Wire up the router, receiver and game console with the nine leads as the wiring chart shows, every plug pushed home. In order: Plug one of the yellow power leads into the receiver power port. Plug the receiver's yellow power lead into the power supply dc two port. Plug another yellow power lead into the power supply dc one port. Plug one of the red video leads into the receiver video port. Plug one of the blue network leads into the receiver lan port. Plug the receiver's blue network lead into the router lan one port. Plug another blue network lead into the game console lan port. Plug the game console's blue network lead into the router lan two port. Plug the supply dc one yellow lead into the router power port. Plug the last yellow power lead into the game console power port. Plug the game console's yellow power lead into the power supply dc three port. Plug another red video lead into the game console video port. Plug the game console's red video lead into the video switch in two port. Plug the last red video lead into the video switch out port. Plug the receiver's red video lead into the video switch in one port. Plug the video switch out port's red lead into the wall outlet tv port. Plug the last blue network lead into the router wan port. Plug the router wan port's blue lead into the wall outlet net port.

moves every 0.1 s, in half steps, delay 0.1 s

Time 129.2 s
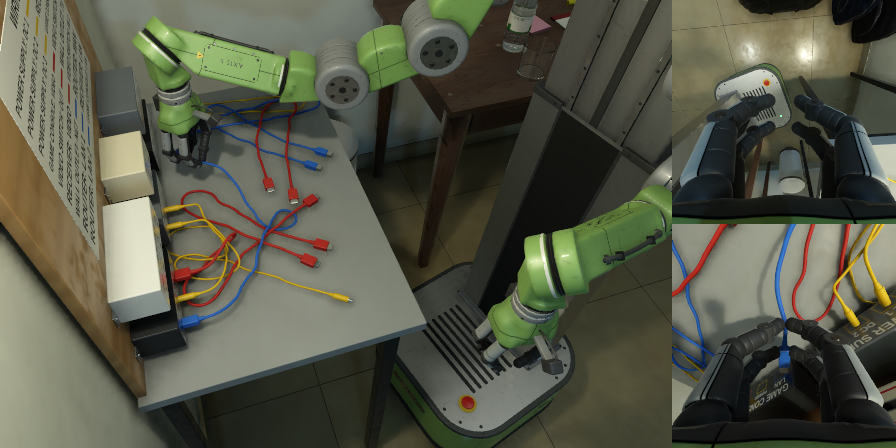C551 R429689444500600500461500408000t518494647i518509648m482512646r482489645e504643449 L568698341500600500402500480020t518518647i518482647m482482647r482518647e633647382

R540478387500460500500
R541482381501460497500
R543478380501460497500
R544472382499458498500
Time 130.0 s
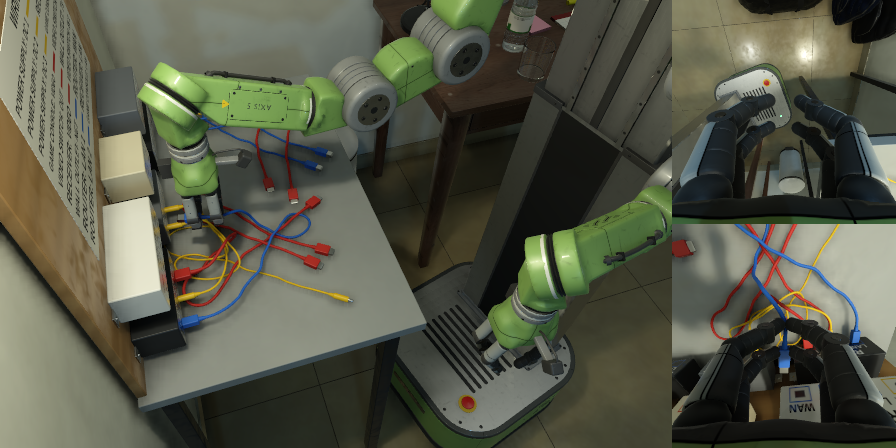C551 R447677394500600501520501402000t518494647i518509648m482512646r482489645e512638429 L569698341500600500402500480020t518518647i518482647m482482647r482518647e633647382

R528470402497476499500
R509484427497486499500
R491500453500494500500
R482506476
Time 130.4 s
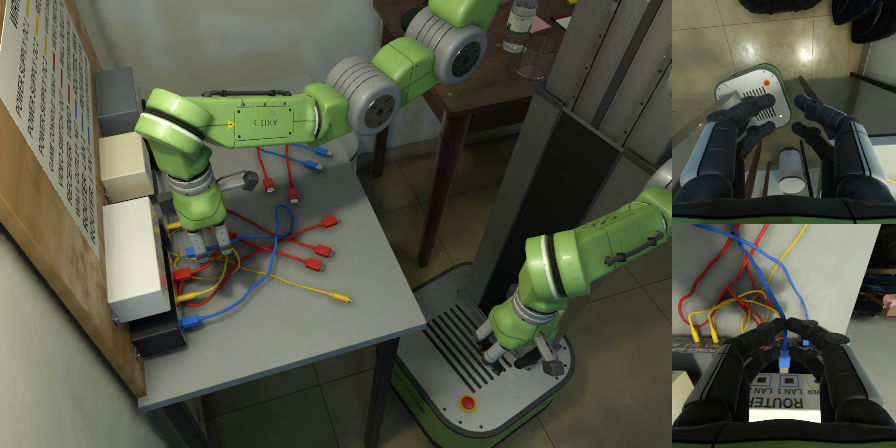C551 R450672374500600501536501407000t518494647i518509648m482512646r482489645e510631417 L569698341499600500402500480020t518518647i518482647m482482647r482518647e633647382

R484508491
R492504498
hold
R502498503498500501500
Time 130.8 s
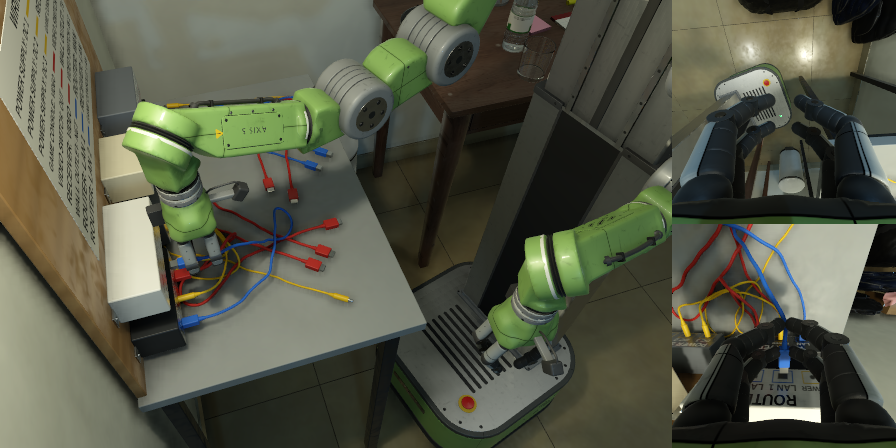C551 R448674373500600501536501407000t518494647i518509648m482512646r482489645e508630416 L568698341500600500402500480020t518518647i518482647m482482647r482518647e633647382

hold
R501498502
hold
hold
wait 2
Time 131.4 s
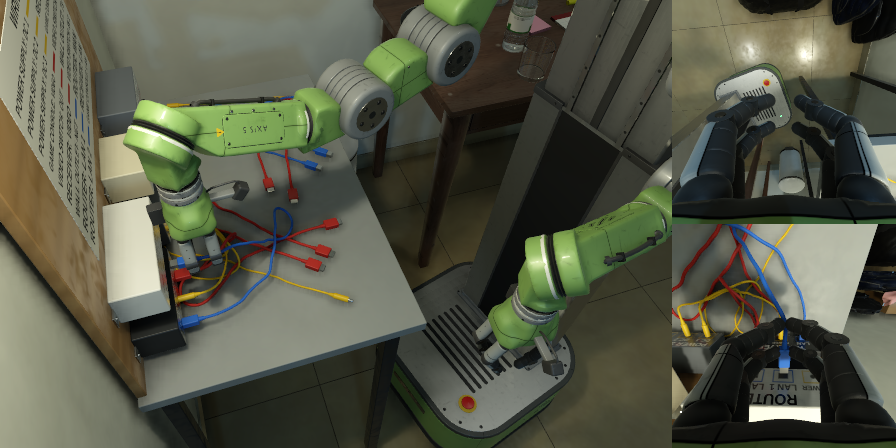C551 R448674373500600501536501407000t518494647i518509648m482512646r482489645e509631416 L569698341500600500402500480020t518518647i518482647m482482647r482518647e633647382

R502498503
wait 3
R500500500
R496500498499500498500
R492498498
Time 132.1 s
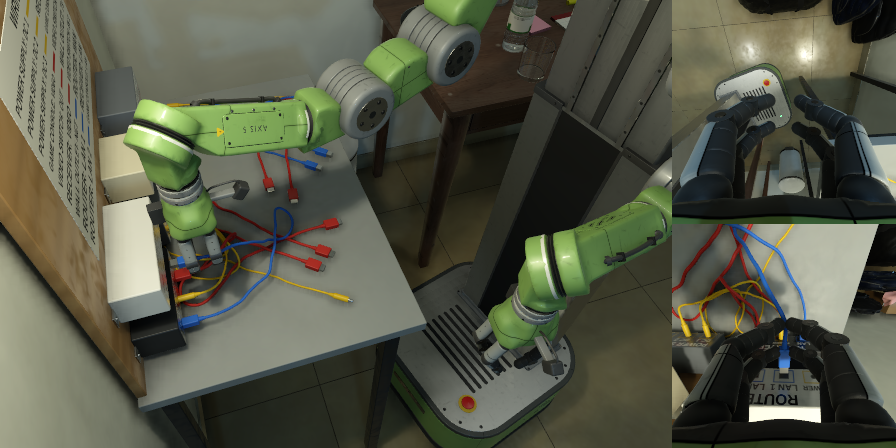C551 R448674373500600501536501407000t518494647i518509648m482512646r482489645e509631416 L569698341500600500402500480020t518518647i518482647m482482647r482518647e633647382

R489498498497502499500
R489500498
R489498498
R492498498
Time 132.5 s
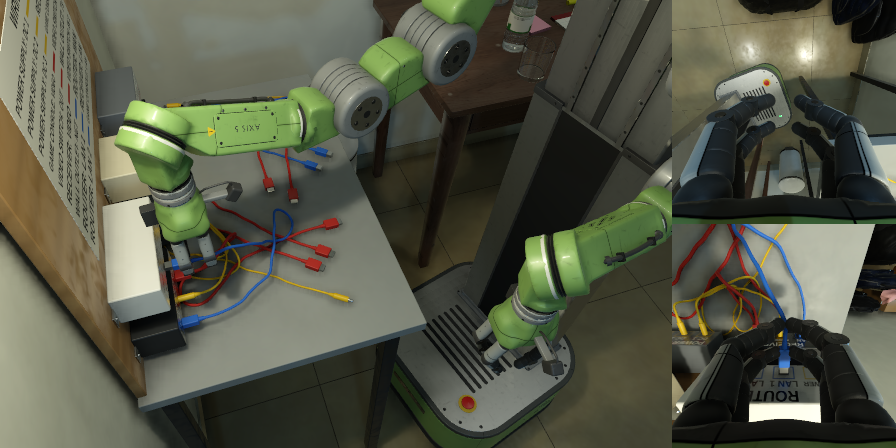C551 R445674372501600499535499406000t518494647i518509648m482512646r482489645e506629415 L569698341500600500402500480020t518518647i518482647m482482647r482518647e633647382

R494498499
R496498501
hold
hold
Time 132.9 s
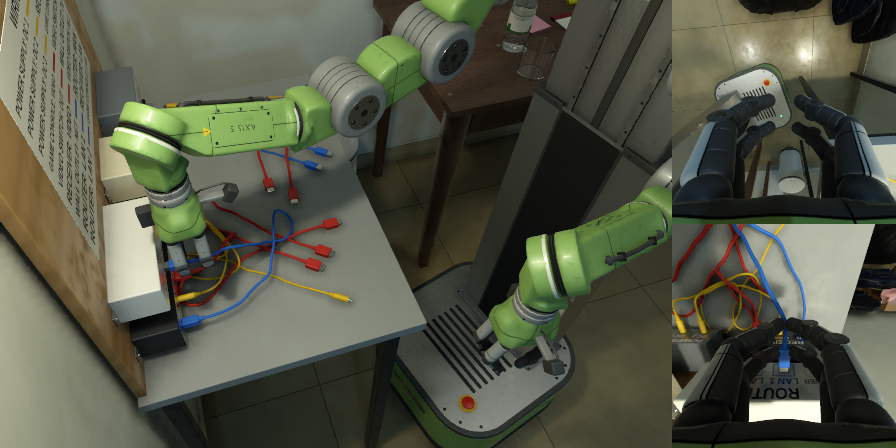C551 R444674372501600499535499406000t518494647i518510648m482512646r482488645e505629415 L569698341499600500402499480020t518518647i518482647m482482647r482518647e633647382

R494498499
R492498498
R486496497m500447450
R479496494
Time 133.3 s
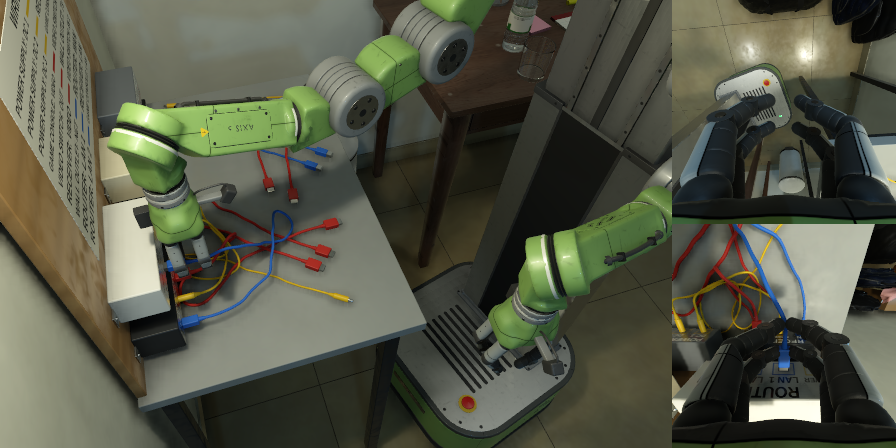C551 R444674371501600499535499406000t518494647i518509648m482512646r482488645e505629415 L569698341499600500402499480020t518518647i518482647m482482647r482518647e633647382

R478498496
R478498496
R487498499
R493500500
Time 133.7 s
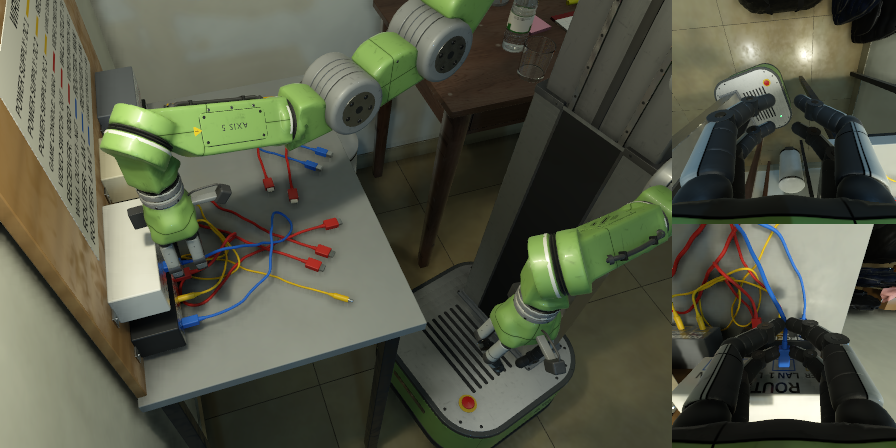C551 R442674371502600499535499406000t518494647i518510648m482512646r482488645e503627414 L569698341499600500402499480020t518518647i518482647m482482647r482518647e633647382

R496500501
R498500501
R500500500
hold
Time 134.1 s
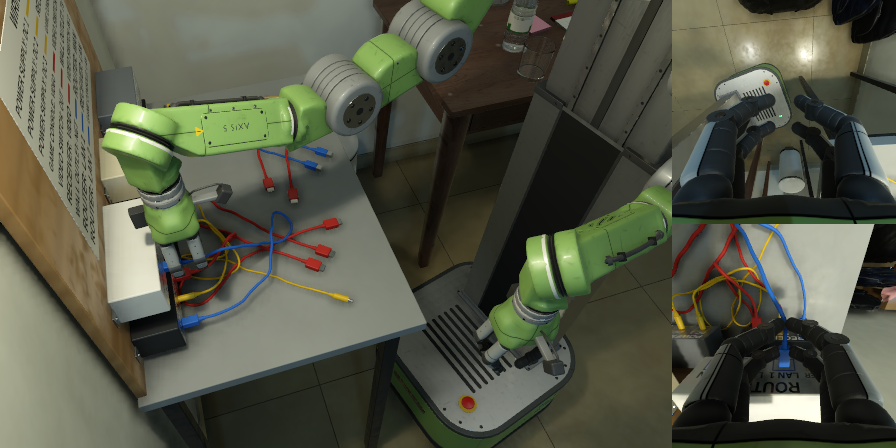C551 R442674371501600499535499406000t518494647i518509648m482512646r482488645e504628414 L569698341499600500402500480020t518518647i518482647m482482647r482518647e633647382

R498500501
hold
Rt500543463i500445443m500447451r500552452
Rt500533476i500454462m500456467r500543468
Rt500508493i500482488m500483491r500517491
Rt500488499i500508498m500506500r500494500
Rt500485500i500513499m500509501r500491501
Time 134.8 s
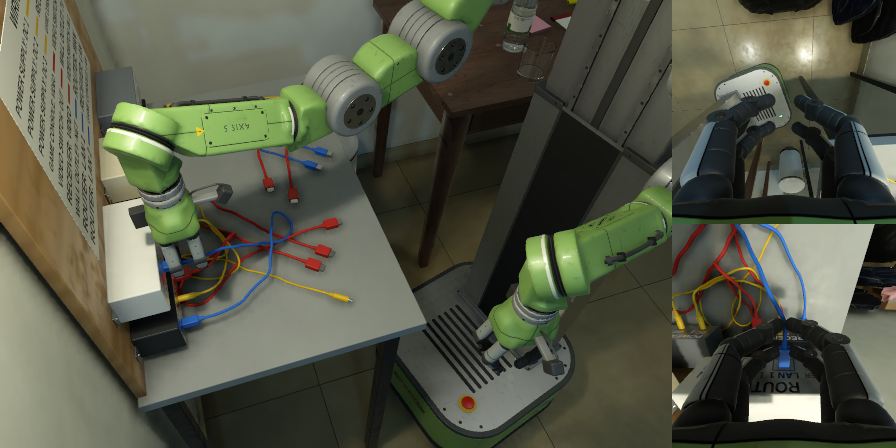C551 R442674371501600499535499406002t518491645i518509646m482513646r482487645e504628414 L569698341499600500402500480020t518518647i518482647m482482647r482518647e633647382

Rt500484501i500515501m500510501r500490501
Rt500493501i500508501m500506501r500493501
Rt500499500m500502500r500498500
R504496502t500502500i500499500m500499500
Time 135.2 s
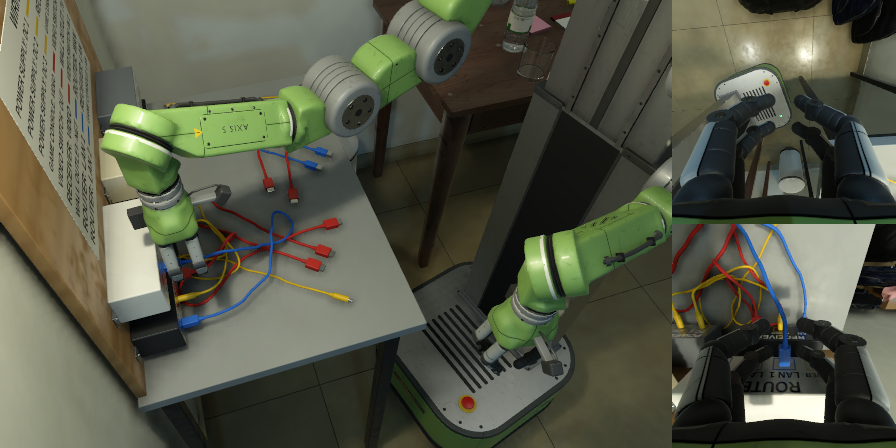C551 R442674371501600499535499406028t518478647i518522646m482522647r482478646e504628414 L568698341500600500402500480020t518518647i518482647m482482647r482518647e633647382

R507490503r500501500
R509482503
R523470509
R535462520
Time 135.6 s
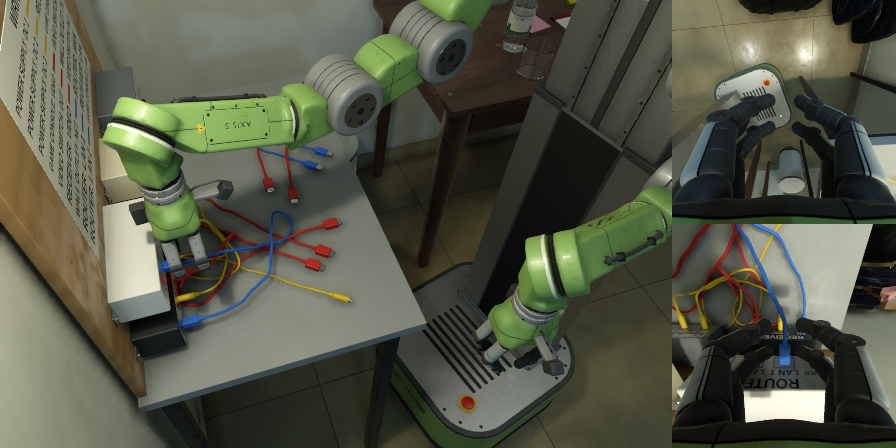C551 R443671372501600499535499406026t518479647i518521646m482521647r482479646e504628414 L569698341500600500402500480020t518518647i518482647m482482647r482518647e633647382

R537466545
R528476570
R504492596502502499500
R480506614
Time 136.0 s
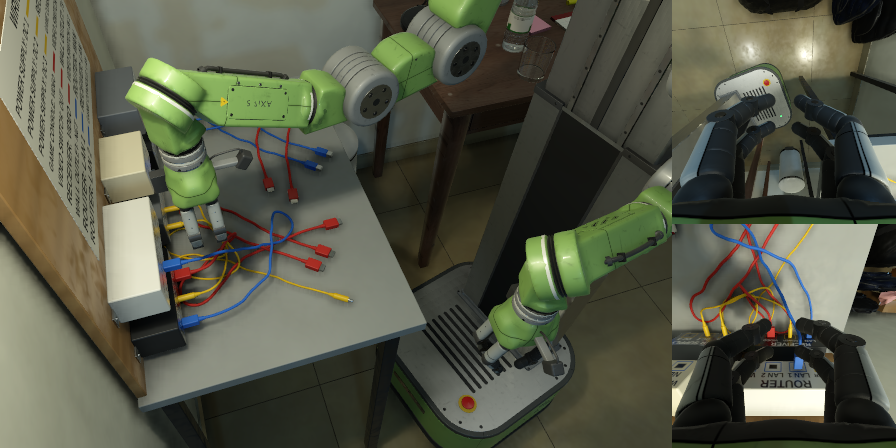C551 R449665386500600499534499406026t518479647i518521646m482521647r482479646e511628424 L569698341499600500402500480020t518518647i518482647m482482647r482518647e633647382

R472522620
R470536618502502499500
R471544615
R472548613
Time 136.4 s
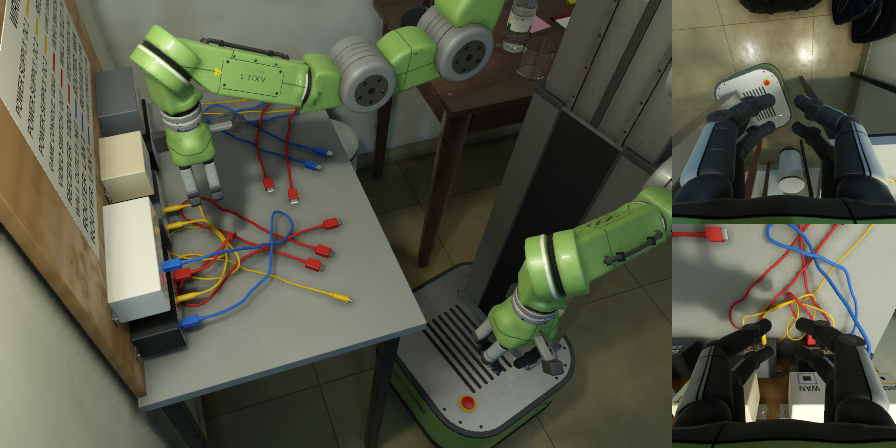C551 R442673411501600499533499406026t518479647i518521646m482521647r482479646e511633435 L568698341500600500402500480020t518518647i518482647m482482647r482518647e633647382

R473548611501502502500
R473546614
R472540617501502502500
R472536617
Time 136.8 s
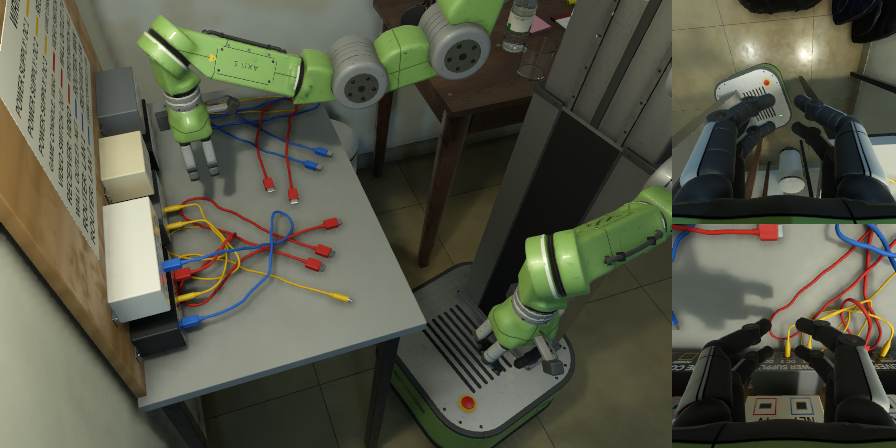C551 R437682433501600499532499405026t518479647i518521646m482521647r482479646e510638443 L569698341499600500402500480020t518518647i518482647m482482647r482518647e633647382

R472534617501502502500
R470532618
R470528618501502502500
R472526620
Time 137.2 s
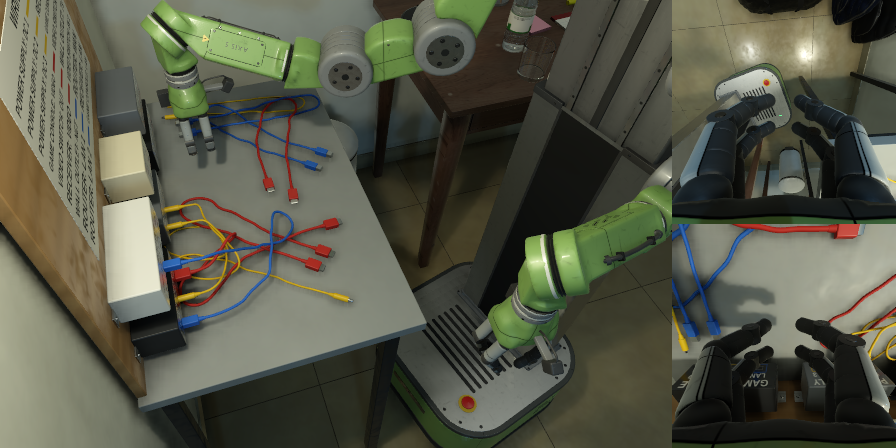C551 R429690462501600499531499405026t518479647i518521646m482521647r482479646e505639456 L568698341499600500402500480020t518518647i518482647m482482647r482518647e633647382

R473528614
R475528603504502502500
R480524575
R489516545
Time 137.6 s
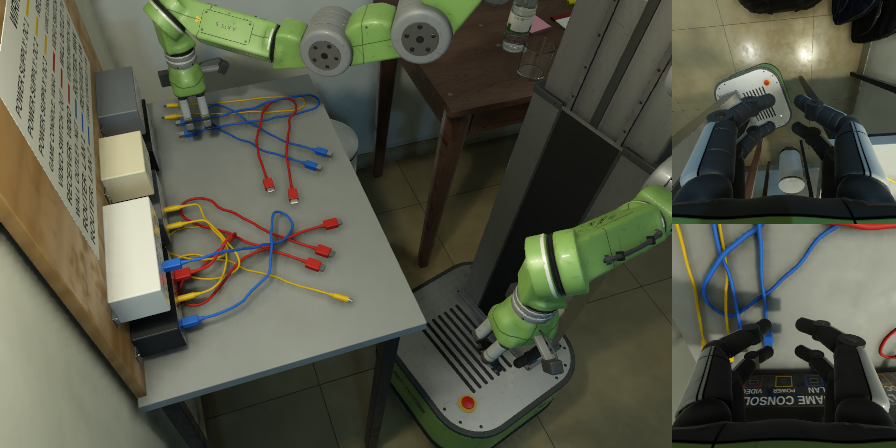C551 R423697484501600500530499405026t518479647i518521646m482521647r482479646e498635466 L568698341500600500402500480020t518518647i518482647m482482647r482518647e633647382

R496508519501500502500
R501500504
hold
hold
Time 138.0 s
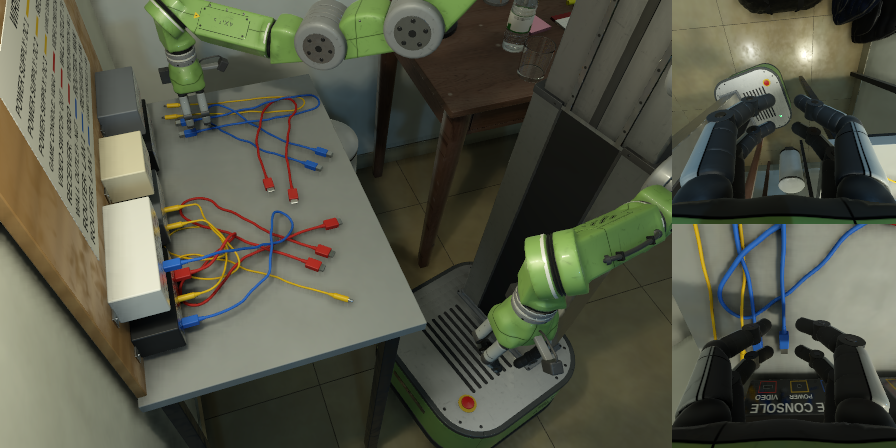C551 R423698487500600500530500405026t518479647i518521646m482521647r482479646e497635467 L568698341500600500402500480020t518518647i518482647m482482647r482518647e633647382

hold
hold
R502498496
hold
hold
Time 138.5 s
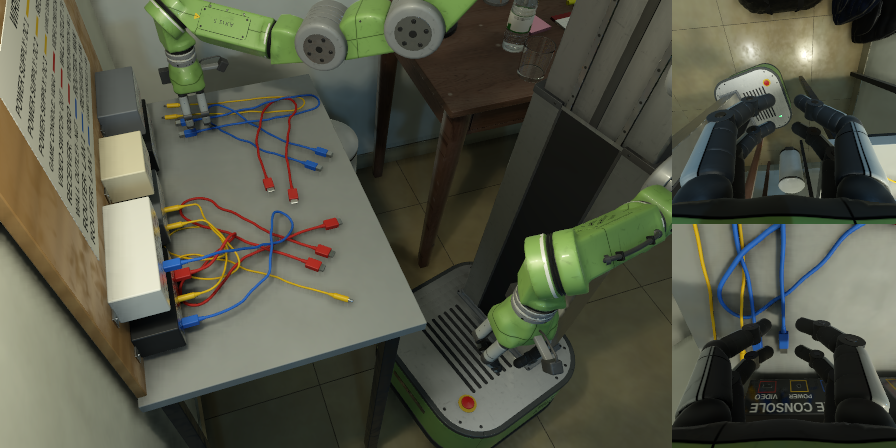C551 R423698486500600500530500405026t518479647i518521646m482521647r482479646e497635467 L568698341500600500402500480020t518518647i518482647m482482647r482518647e633647382

hold
R502504499500502500500
R502514499500506500500
R503524498500510500500
R506530498500510500500
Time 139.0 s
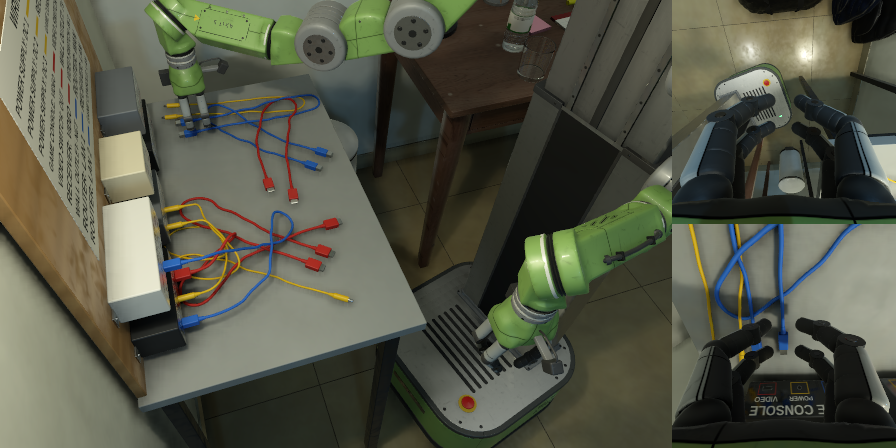C551 R422700486500600500527500404026t518479647i518521646m482521647r482479646e497636467 L568698341500600500402500480020t518518647i518482647m482482647r482518647e633647382

R504528499
R503524501501502502500
R502516499
R502510499
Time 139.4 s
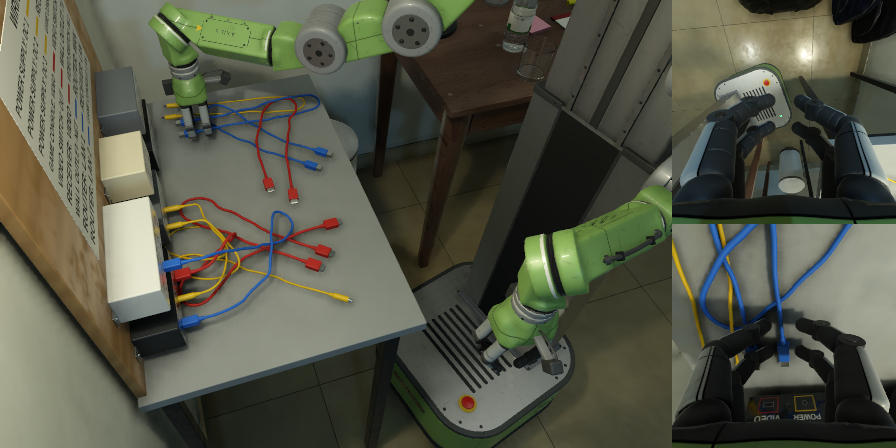C551 R423706486500600500524500403026t518479647i518521646m482521647r482479646e497637467 L568698341500600500402500480020t518518647i518482647m482482647r482518647e633647382

hold
hold
hold
Rt500505500i500496500m500495500r500505500
hold
